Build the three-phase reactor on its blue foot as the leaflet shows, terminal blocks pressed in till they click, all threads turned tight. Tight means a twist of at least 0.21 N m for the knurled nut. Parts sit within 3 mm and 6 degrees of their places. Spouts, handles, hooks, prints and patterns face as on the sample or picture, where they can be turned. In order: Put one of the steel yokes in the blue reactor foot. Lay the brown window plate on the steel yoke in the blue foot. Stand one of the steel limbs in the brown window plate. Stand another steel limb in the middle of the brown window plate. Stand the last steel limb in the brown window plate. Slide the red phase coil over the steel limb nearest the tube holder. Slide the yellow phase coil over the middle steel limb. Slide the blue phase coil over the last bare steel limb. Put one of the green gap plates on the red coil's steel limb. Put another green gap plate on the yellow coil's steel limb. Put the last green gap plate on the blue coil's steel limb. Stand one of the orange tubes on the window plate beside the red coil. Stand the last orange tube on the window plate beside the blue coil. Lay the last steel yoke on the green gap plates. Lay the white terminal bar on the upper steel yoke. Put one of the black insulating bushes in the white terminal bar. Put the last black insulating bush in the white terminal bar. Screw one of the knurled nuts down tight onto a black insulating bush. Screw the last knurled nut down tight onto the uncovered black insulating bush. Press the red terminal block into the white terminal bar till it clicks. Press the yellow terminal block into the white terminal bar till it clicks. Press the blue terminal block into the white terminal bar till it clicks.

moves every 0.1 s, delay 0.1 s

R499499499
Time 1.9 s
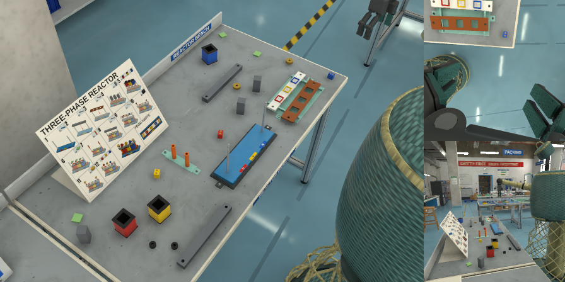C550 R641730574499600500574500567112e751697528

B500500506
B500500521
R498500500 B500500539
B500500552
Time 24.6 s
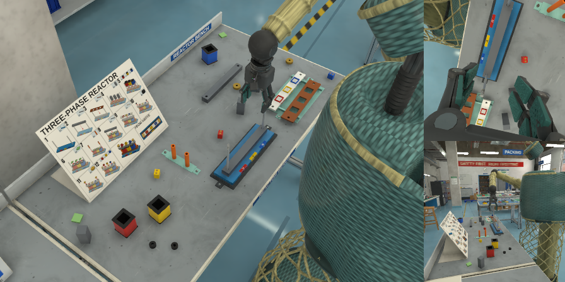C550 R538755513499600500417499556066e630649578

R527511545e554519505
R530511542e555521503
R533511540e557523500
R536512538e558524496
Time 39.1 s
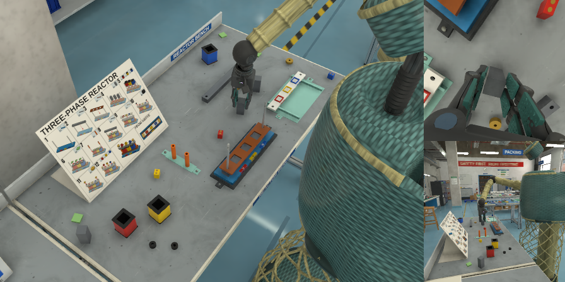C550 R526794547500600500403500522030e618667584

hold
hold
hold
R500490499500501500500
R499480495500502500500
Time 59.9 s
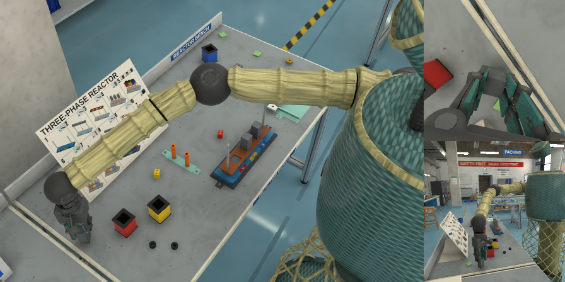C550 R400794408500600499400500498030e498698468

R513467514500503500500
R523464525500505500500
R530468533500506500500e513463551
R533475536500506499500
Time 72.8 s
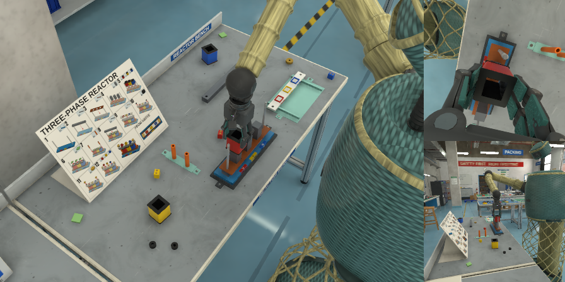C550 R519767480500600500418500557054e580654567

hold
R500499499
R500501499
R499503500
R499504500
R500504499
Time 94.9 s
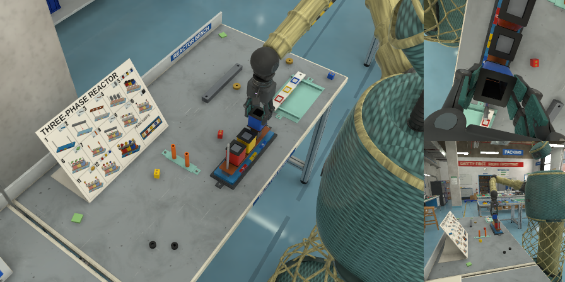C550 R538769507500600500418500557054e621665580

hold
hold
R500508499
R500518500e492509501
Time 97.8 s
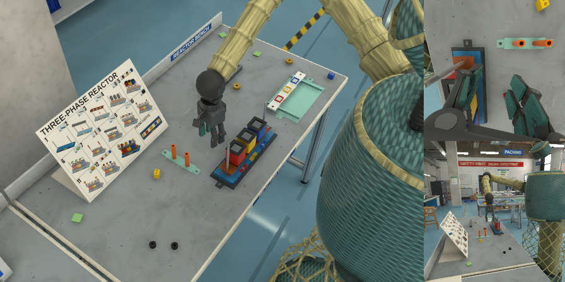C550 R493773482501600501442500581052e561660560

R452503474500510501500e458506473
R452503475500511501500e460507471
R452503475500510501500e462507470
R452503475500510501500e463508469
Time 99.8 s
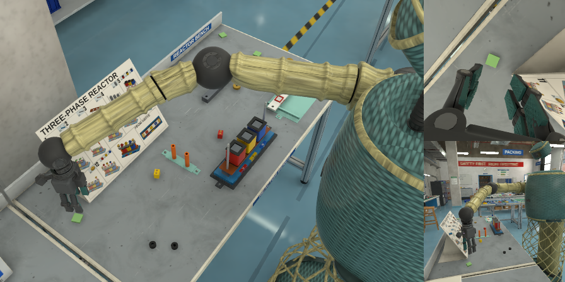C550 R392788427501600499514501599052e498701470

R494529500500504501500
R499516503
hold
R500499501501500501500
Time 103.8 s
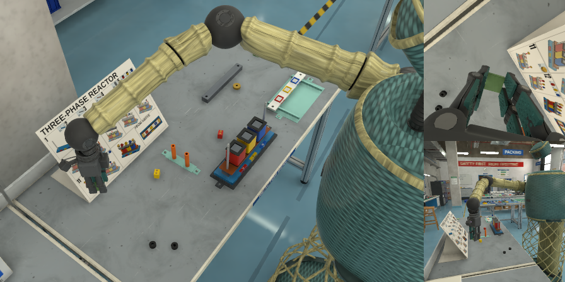C550 R418771438499600500487500599030e510674505

R551488521499490498500e527478544
R551488521499490499500e528479541
R551489521500489499500e528482538
R551489520500489499500e530483537
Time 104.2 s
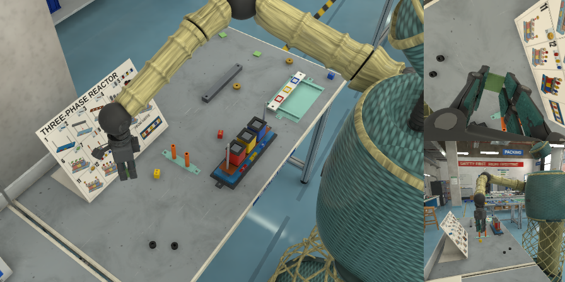C550 R439766447499600500472500596030e522664523

R551489520500489499500e531484535
R551488521500489499500e533484534
R551488521500489498500e534486533
R551489521500490498500e535488532
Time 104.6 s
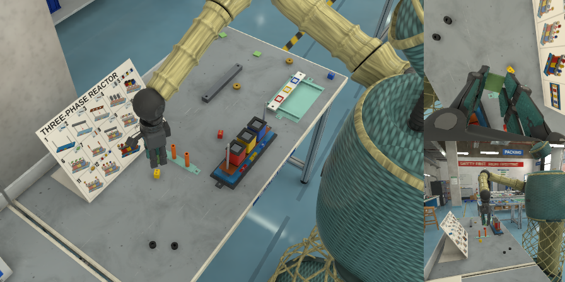C550 R461761456499600500457500590030e537657538

R551489520500490499500e537490531
R550489520500489499500e538490530
R551489521500489499500e540491529
R551489521500489499500e542493528
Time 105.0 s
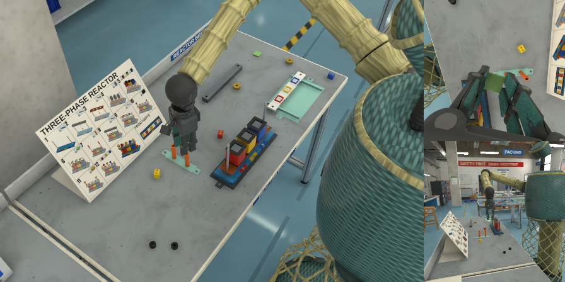C550 R483756465499600500443500582030e554652552

R551489520500489499500e544495527
R550490520500489499500e545497526
R550495520500490499500e545500525
R547509519501490499500e539509524
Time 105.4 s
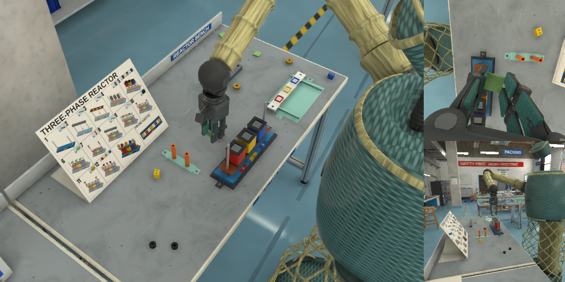C550 R505752474499600500431500572030e574651563

R542524517501489499500
R529539512500489499500
R517546507500490499500e500526510
R508540503500493499500
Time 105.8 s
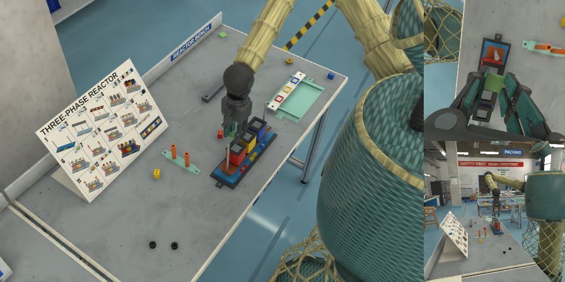C550 R518767480500600500420500560030e580660570

R503528500500496500500
R501514499
R500504499
hold
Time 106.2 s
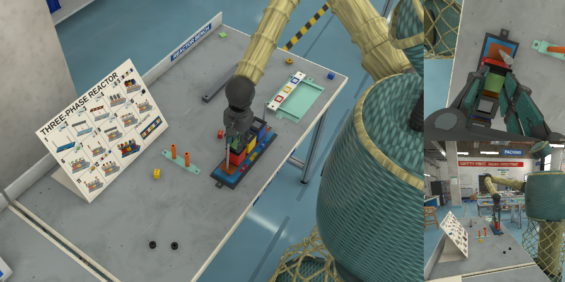C550 R519775480500600500418500558030e578664570

R500500500500499500500
hold
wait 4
R500499499
hold
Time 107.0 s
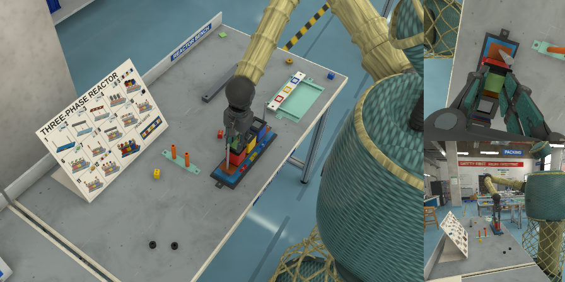C550 R519775480500600500418500557030e578664570

R499500499
hold
R500500499
R500501499
R500503499
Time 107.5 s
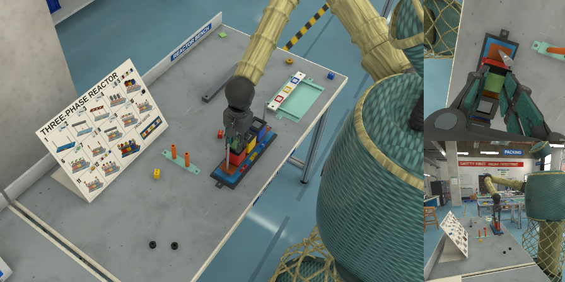C550 R519775479500600500418500557030e578664570

R500504500
R500504500
R500503500
R500503499
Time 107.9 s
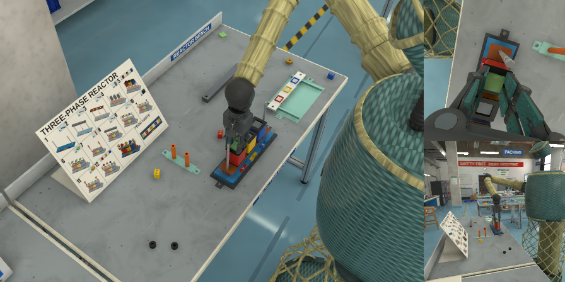C550 R519777479500600500418500557030e577665570

R500502499
R500501500
hold
hold
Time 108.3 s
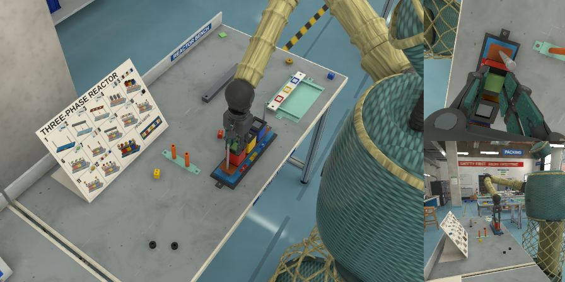C550 R518777479500600500418500557030e577665570

hold
R500500499500500500513
hold
hold
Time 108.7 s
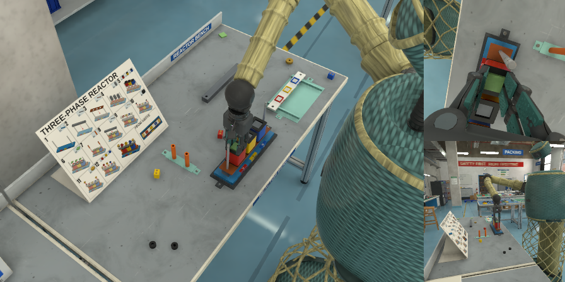C550 R519777479500600500418500557043e577665570

hold
R500495500
R499486500e506495501
R498477503e512491502
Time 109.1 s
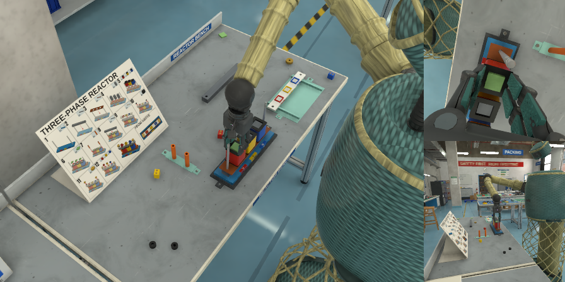C550 R518775479500600500418500557043e578664570

R496470509e518486503
R493466515e523484504
R491465521e525486504
R491470521e523488504
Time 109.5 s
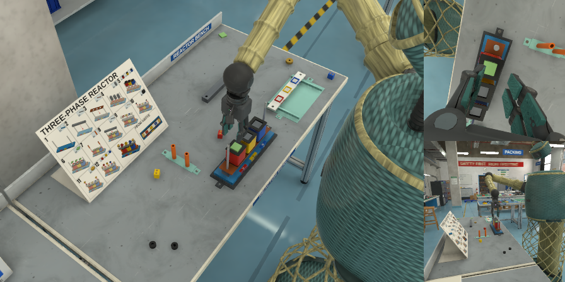C550 R516761486500600500418500557043e587658572

R493478515e516493503
R495487508
hold
R500499500
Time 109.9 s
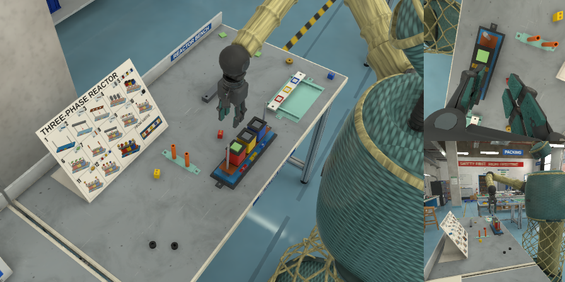C550 R514754490500600500418500557043e592656572

hold
R500500500
B502500495
B507500482
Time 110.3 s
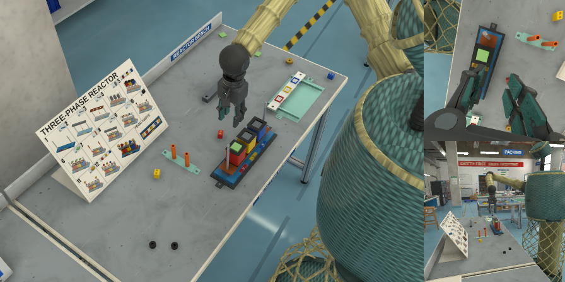C550 R514754491500600500418500557043e593656573

B514500464
R501500502500501500500 B521499449
B524499441
B524499441
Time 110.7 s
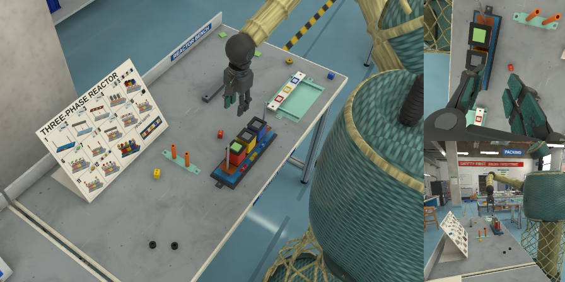C550 R521754509500600500427500569043e610655578

R500500499 B521499448
B515499461
B508500480
R499499498
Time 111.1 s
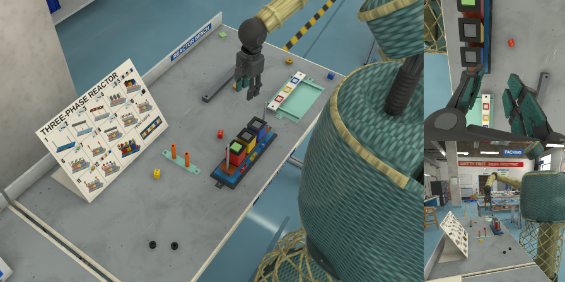C550 R529754523500600500436500577043e626656581

R498499497
hold
hold
hold
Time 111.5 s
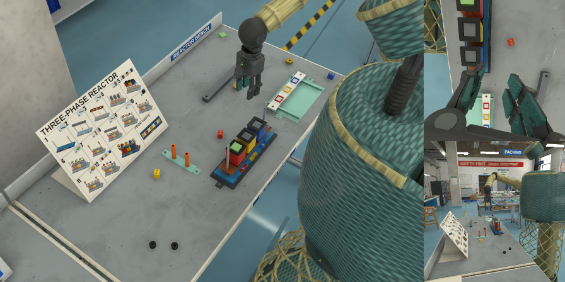C550 R529754522500600500436500577043e625655581

hold
hold
R502504512500499500510
R504509525500498500500
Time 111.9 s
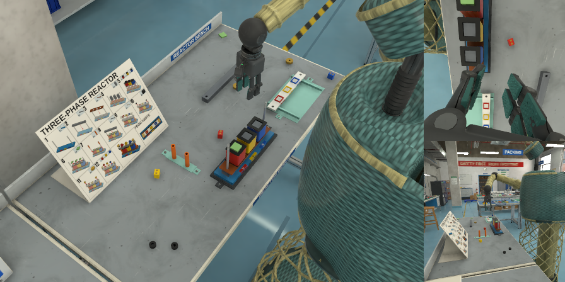C550 R529755524500600500435500576043e627656582

R506512531500497500500
R506512533500497500500e521515504
R506514538500496500500e525518505
R507517546500495500500e526517504
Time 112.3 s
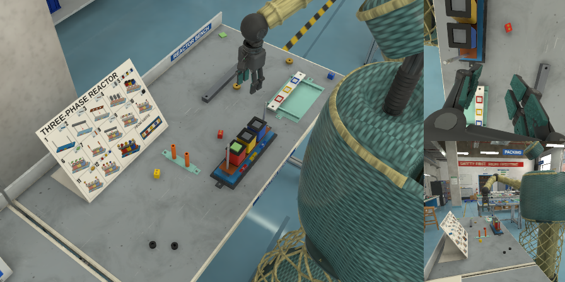C550 R532761539500600500431500573053e636662583

R509519550501495500500e525516503
R509519551501495500500e522516502
R508518550501495500500e518514501
R508518550501496500500e517513501
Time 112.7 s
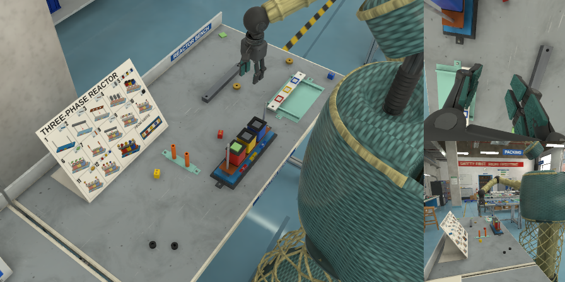C550 R535769561500600500426500567053e646669584

R508518549501496500500e514513501
R508518550501495500500e512513501
R508519550501495500500
R508519550501495501500
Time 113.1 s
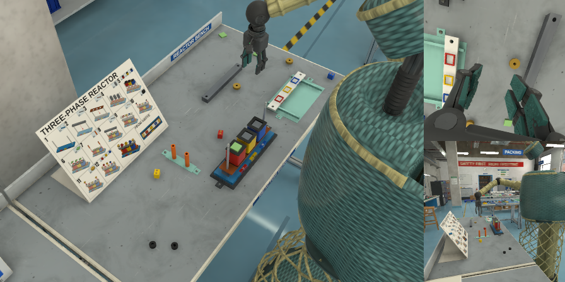C550 R539777584500600500422500562053e651675585

R508518550501495501500
R508517550501495500500e500512502
R508518550501495500500e499512502
R508519549500495500500e497511502
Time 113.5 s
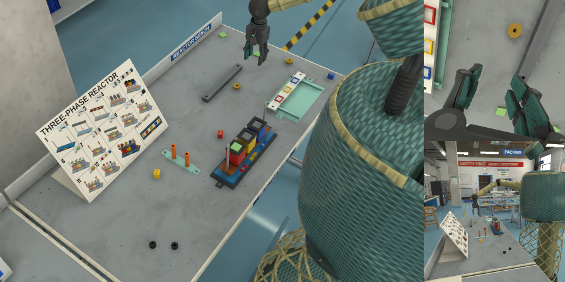C550 R543785606500600500417500556053e652679585

R508518550501496500500e492512503
R507517549501496500500e490510503
R506516544501496500500e489511503
R505514538501496500500
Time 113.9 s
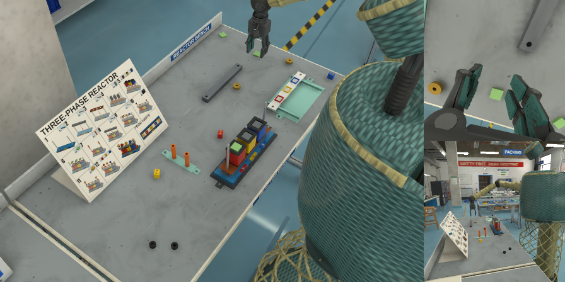C550 R546793627500600499414500550053e648684587

R505514529501497500500
R503513518501498501500
R500507508
R499501502
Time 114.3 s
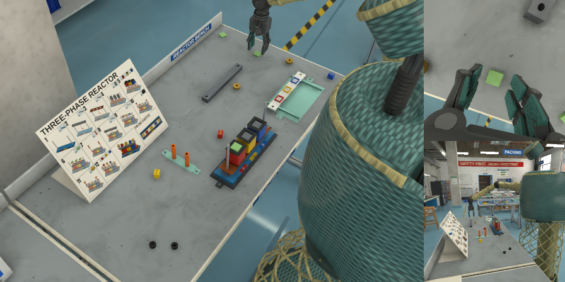C550 R548798636499600499412500547053e645687587

hold
hold
R500507499500501499500
R500514499
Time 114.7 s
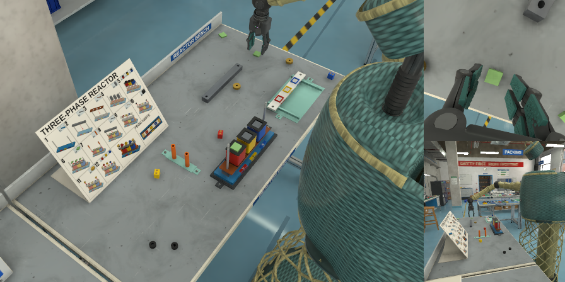C550 R548799636500600500412500548053e644688587

R500515499500501500500
R500509499
R501505499
R500502499
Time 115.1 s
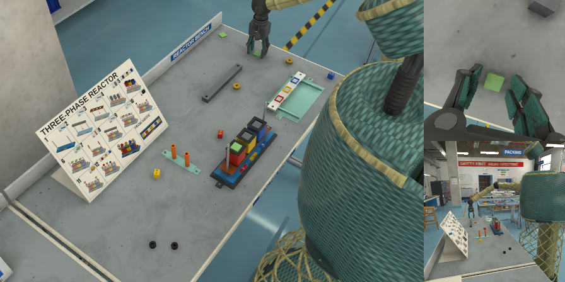C550 R548804636500600500413500549053e643689588

R499501499
R499500499500500500463
hold
hold
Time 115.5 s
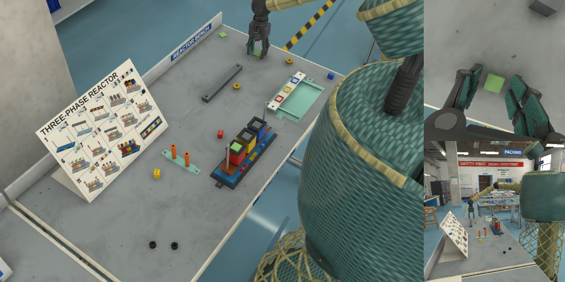C550 R548805636500600500413500549037e642690588

hold
hold
hold
R497490494e505497499
R494481486500501500500e507494499
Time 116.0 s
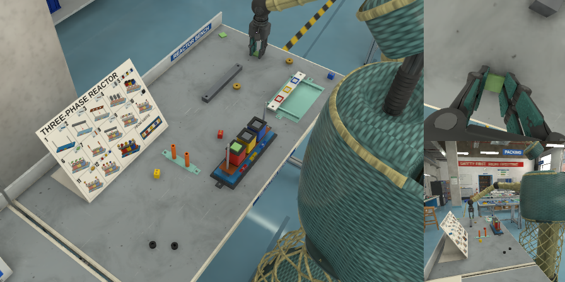C550 R547803635499600500413500549030e643689588

R487479471e503489499
R480482457500501500500e499487499
R477484451e496487499
R477486450500501500500e494488499
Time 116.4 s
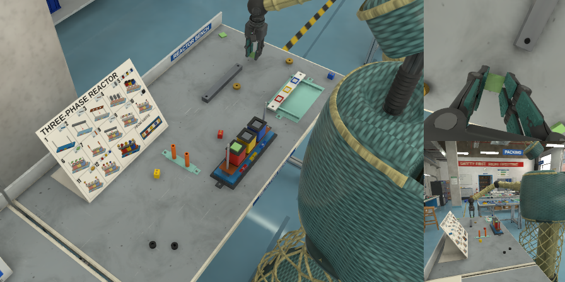C550 R540795619499600500413499550030e644684587

R477487450e489491500
R476487449499501500500e486490500
R477487448499501499500e484490500
R479488448e484491500
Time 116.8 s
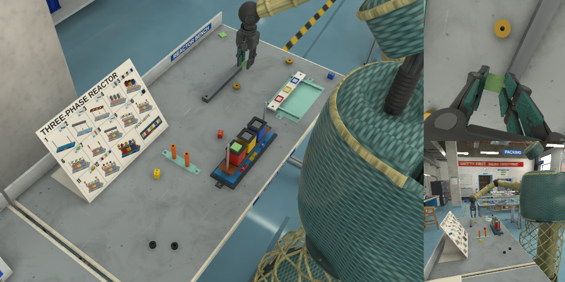C550 R530790597500600501414500551030e638679587

R481487448499501500500
R484488448
R487488447500501500500e484489498
R489488446500502500500e484491498
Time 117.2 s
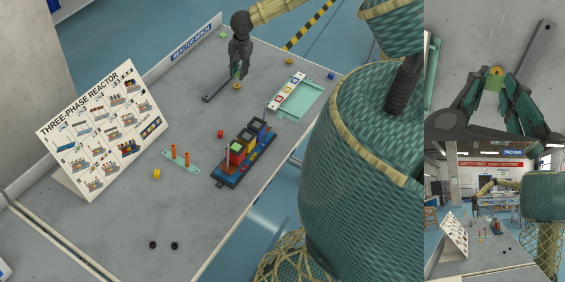C550 R523785574500600501415500552030e631674587

R491487446e484491498
R494487445499501500500e484490498
R497487445e483490497
R499487445499501500500e484489497
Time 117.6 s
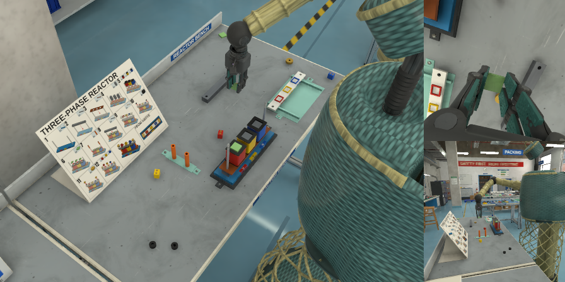C550 R521780551500600501416499554030e624670585

R502487445e482490496
R505488446499501500500e483489496
R507488446e481489495
R507488445499501500500e479489495
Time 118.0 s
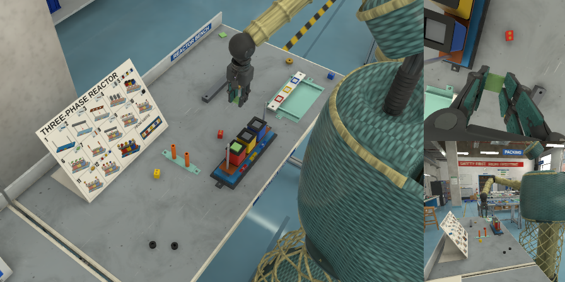C550 R523774527499600500417499555030e616665584

R507490445e474490494
R508492446500501499500e470491493
R508494446e465494491
R508499449499501500500
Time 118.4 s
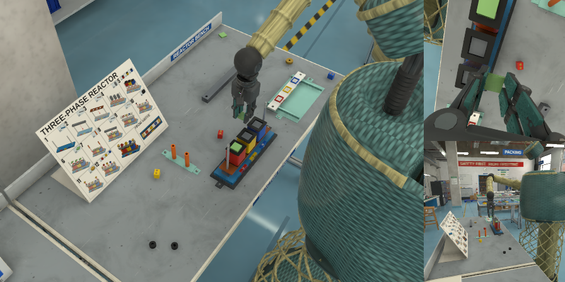C550 R526771503500600501417499556030e602661580

R505508464499501500500
R502515481
R501512492
hold
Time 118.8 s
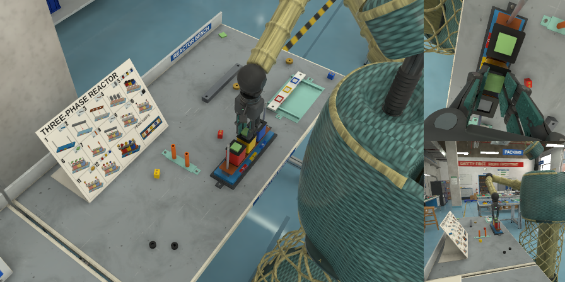C550 R528775493500600500418500557030e592662578

hold
hold
hold
R500502500
